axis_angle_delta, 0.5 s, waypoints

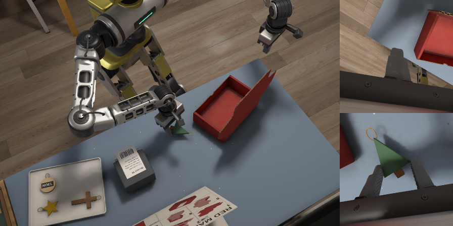R 406 -191 41, 20 -1 -98, -4 -100 0, 50. L 521 230 213, -1 0 -100, -2 -100 0, 0. Base. Camera 792 -608 1235, -33 34 -88, 76 65 -4

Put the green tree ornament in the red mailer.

right position: 2.8 6.0 7.8; rotation: -0.01 0.01 1.00 8.5; gripper: 4.0
left gripper: 0.0
base: 0.0 0.0 0.0
